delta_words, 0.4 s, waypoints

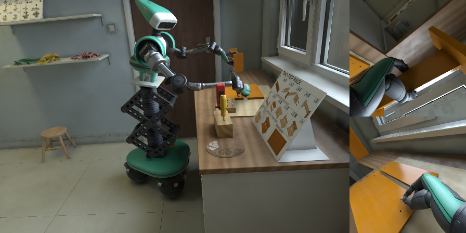R 380 502 1643, -20 64 74, 97 0 26, 0, tips 16 42 124, 17 52 125, 6 44 67, -10 41 59, -22 40 54. L 469 346 2110, 100 -1 -1, -1 -100 -1, 54, tips 15 -12 124, 23 -81 125, 7 -81 125, -10 -43 56, -22 -42 51. Base. Camera 1291, -3 36 93, 100 9 0

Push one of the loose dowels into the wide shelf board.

R up 7 near 1 tipaway 0 open 1t501509497i502490496m500500497r500501497l500501498 L up 1 tipaway 0 close 14t502471495i499517497m499516496r500501500l501500500 B500500500
